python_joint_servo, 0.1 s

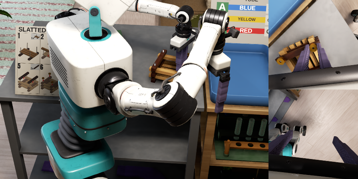R joints 1 119 34 117 -48 103 -139, 294 -329 1187, 0 0 -100, 0 -100 0, 128. L joints 86 32 -88 83 -93 89 -13, 526 168 919, 0 0 -100, -90 -44 0, 23. Torso joints 381. Base. Camera -392 -1202 2033, 36 71 -60, 89 -45 0
right.servo_j([0.013, 2.078, 0.588, 2.042, -0.830, 1.793, -2.428])
right.gripper.move(0.128)
left.servo_j([1.494, 0.563, -1.543, 1.455, -1.632, 1.547, -0.219])
left.gripper.move(0.023)
torso.move(0.381)
base.move(0.000, 0.000, 0.000)

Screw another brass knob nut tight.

right.servo_j([0.011, 2.077, 0.587, 2.045, -0.833, 1.790, -2.428])
left.servo_j([1.495, 0.561, -1.551, 1.449, -1.628, 1.541, -0.676])
left.gripper.move(0.000)
torso.move(0.382)
